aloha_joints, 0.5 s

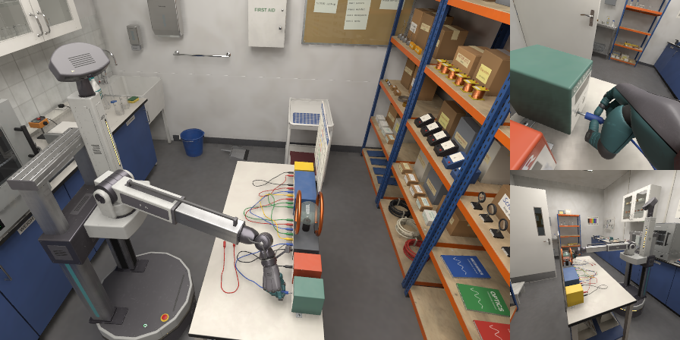R joints 18 86 274 -37 -58 99, 855 -354 29, 44 -4 -90, -10 -100 0, 0, tips 18 36 104, 19 58 104, 7 33 71, -8 29 64, -17 31 57. Torso joints 611. Base. Camera 772 -1040 1152, -5 81 -59, 100 6 1
[0.316, 1.493, 0.274, -0.645, -1.015, 1.722, 0.00, 0.018, 0.036, 0.104, 0.019, 0.058, 0.104, 0.007, 0.033, 0.071, -0.008, 0.029, 0.064, -0.017, 0.031, 0.057, 0.611, 0.000, 0.000, 0.000]

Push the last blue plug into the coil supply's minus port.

[0.314, 1.494, 0.279, -0.646, -1.015, 1.723, 0.00, 0.018, 0.045, 0.098, 0.021, 0.046, 0.096, 0.007, 0.033, 0.072, -0.008, 0.029, 0.063, -0.017, 0.031, 0.059, 0.611, 0.000, 0.000, 0.000]
